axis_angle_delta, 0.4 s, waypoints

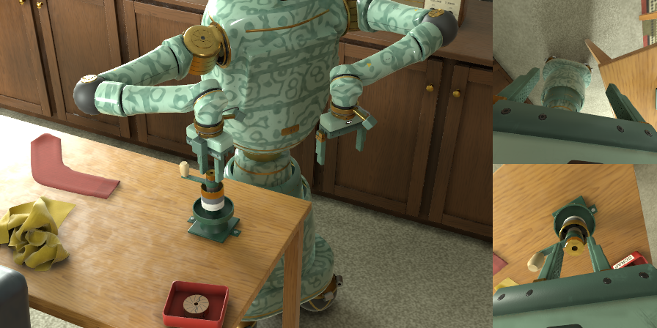R 351 -346 172, 0 0 -100, 94 34 1, 40. L 397 1 139, -1 0 -100, 0 -100 0, 110. Camera 1687 -980 1268, -71 39 -59, 49 87 -1

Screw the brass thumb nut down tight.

right position: 0.0 0.0 0.0; rotation: -0.01 0.00 1.00 51.4
